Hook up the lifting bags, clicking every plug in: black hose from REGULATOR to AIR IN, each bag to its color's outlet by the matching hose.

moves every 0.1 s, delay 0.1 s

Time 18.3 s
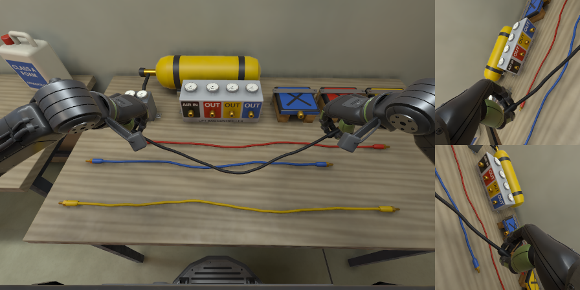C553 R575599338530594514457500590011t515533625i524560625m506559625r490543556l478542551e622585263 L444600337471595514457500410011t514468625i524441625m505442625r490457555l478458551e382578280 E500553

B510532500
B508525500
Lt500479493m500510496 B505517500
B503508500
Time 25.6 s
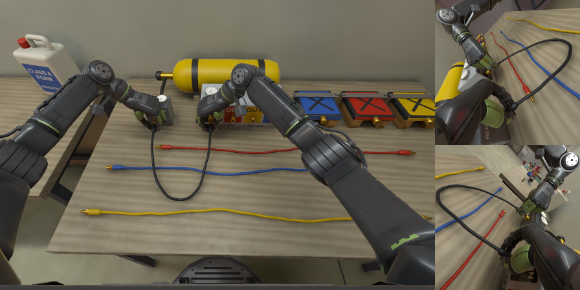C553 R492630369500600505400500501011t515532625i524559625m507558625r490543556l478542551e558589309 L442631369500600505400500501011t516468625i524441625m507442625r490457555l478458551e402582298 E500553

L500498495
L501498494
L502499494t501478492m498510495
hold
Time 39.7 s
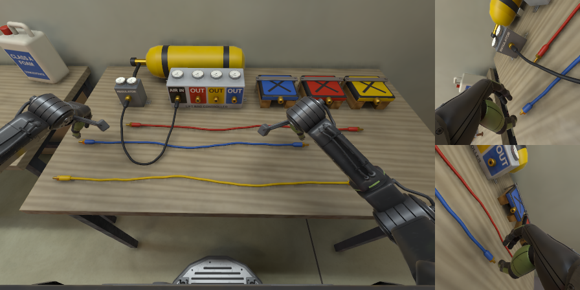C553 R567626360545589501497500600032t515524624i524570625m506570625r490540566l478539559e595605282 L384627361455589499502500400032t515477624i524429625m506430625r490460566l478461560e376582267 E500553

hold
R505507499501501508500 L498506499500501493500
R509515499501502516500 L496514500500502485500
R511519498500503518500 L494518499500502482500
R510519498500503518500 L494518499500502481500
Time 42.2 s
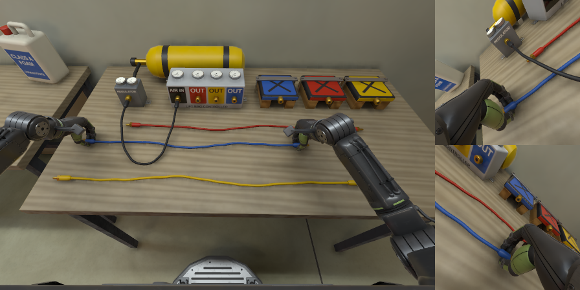C553 R571642360505600500504500600015t515528624i525558627m506560625r490540566l478539559e600609268 L381643362494600500497500400012t516465623i523438624m506438624r490459557l479460552e375583263 E500553

Rt501518495i498493497m499492497r500500497l501500497 Lt501486495i499508498m500507498r500499499l500499499
R501499499t502521493i498490496m499490496 L500498499
R501494499r500500497l501500497 L500492499
R501485499500499499500i498489496m500490495r500500497l501501497 L501483499500500501500t501485495i499509497m500508497r499499499
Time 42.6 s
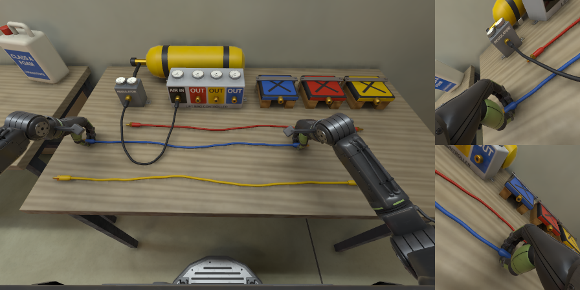C553 R571642360505600499504500600011t515532624i524558626m506558625r490540563l479539557e600609268 L381643362494600500497500400012t516465623i523438625m506439625r490458556l478459551e375583264 E500553

R499470497501498496500r500500497 L504467496501501505500
R497459494500498492500r500500497l500500498 L507455492501503509500
R496455489500497490500r500500497l500500498 L509450485501504511500
R497458484500496490500 L510454478500505510500
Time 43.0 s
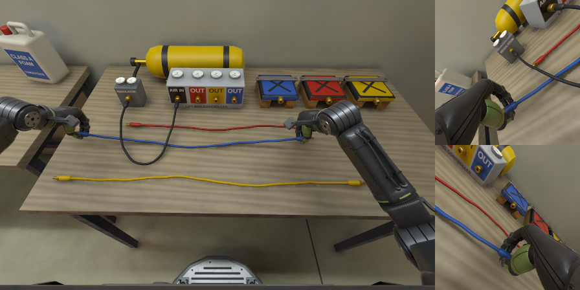C553 R570629359513599500501500600011t516531624i524558626m507558625r490540560l479539554e601606271 L383628360485599501494500400011t516465623i524439625m507439624r490458556l478459551e373578262 E500553

R497464476500494493500 L510462468500507507500
R496470468500493495500r500501498l500501499 L509471458501508505500
R496477461500492496500 L509478452501508504500
R496481459500492497500e518490486 L509481450500508502500
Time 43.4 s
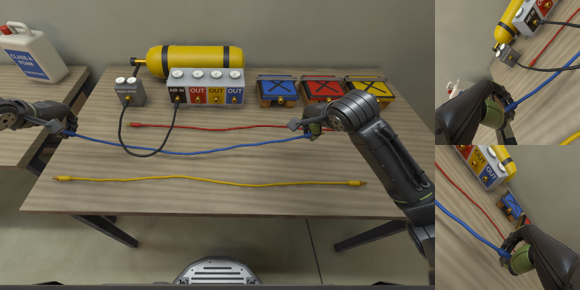C553 R569614348524597503492499600011t516531624i524558626m507558625r490540557l479540552e605602273 L387613345475597505484501401011t516465623i524439625m507439624r490458556l478459551e367565251 E500553

R498481464500491498500r499502499l500501499 L510480452500509502500e500437464
R500477473499490497500 L510476454500509502500e507439463
R503469486499489497500 L509471457500509501500
R506461496500489497500 L507469460500509501500
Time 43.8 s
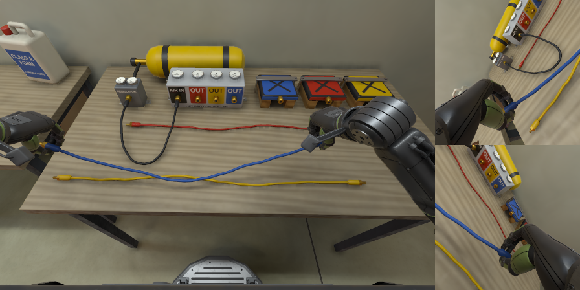C553 R568605335528596507478500597011t516531624i524558626m507558625r490542556l478541551e612597269 L390604326472595509471500404011t516465623i524439625m507439624r490458556l478459551e366538235 E500553

R506463498501487497500e512476508 L506469466500511502500
R504471497501487498500e515474501 L506471473501512502500
R502484497500492499500e510483499 L504482484501508501500
R501494499500497500500 L501493495
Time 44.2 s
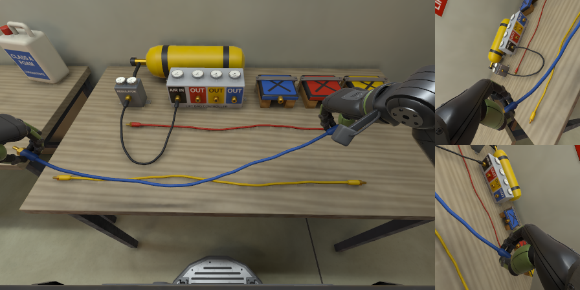C553 R570591334530595513461499592011t516531624i524558626m507558625r490542556l478541551e617587271 L393591313470594515457500410011t516465623i524439625m507439624r490458556l478459551e375518220 E500553

hold
hold
L500499500
hold
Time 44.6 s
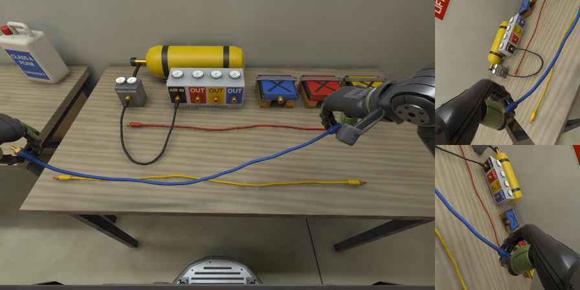C553 R570590334530595513460500591011t516531624i524558626m507558625r490542556l478541551e618585271 L393591313471595515456500410011t516465623i524439625m507439624r490458556l478459551e377516218 E500553

R500500499
R500500500
hold
hold
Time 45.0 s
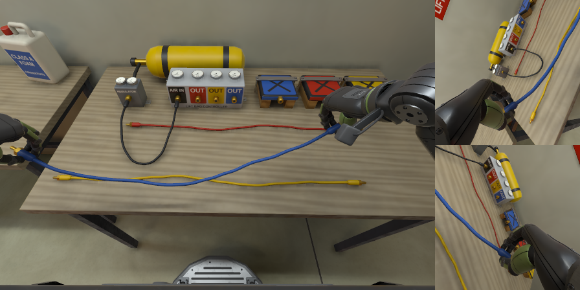C553 R570591334530595513460500592011t516531624i524558626m507558625r490542556l478541551e618586271 L393591313471595515456500410011t516465623i524439625m507439624r490458556l478459551e376516218 E500553

hold
hold
B505494500
B514484500
B524473500
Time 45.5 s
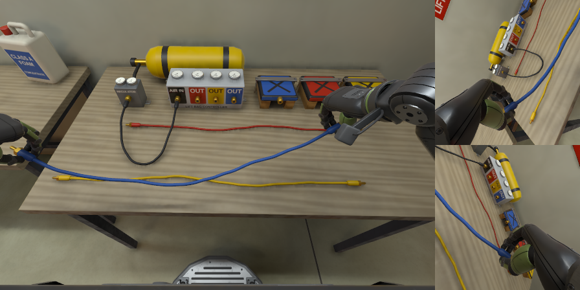C553 R570590335530594514460499592011t516531624i524558626m507558625r490542556l478541551e619586272 L393591313471595515456501410011t516465623i524439625m507439624r490458556l478459551e377516218 E500553

B531464499
B536457499
B539454499
B538455499
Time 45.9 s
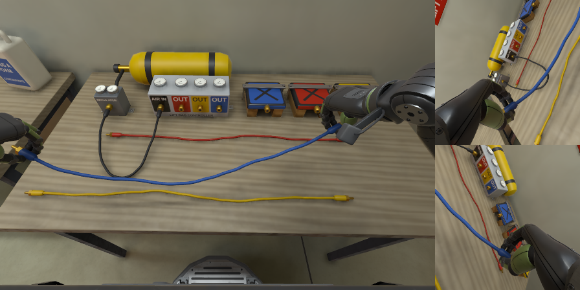C553 R570591335530595513460500592011t516531624i524558626m507558625r490542556l478541551e616586268 L394591313471595515456500410011t516465623i524439625m507439624r490458556l478459551e374516216 E500553

B535459499
B529466500
B521476500
B512487500
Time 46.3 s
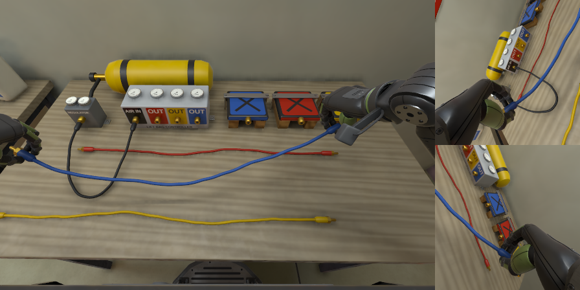C553 R569591334529595513460500592011t516531624i524558626m507558625r490542556l478541551e615586269 L393591312470594514456500410011t516465623i524439625m507439624r490458556l478459551e374516215 E500553

hold
hold
hold
hold
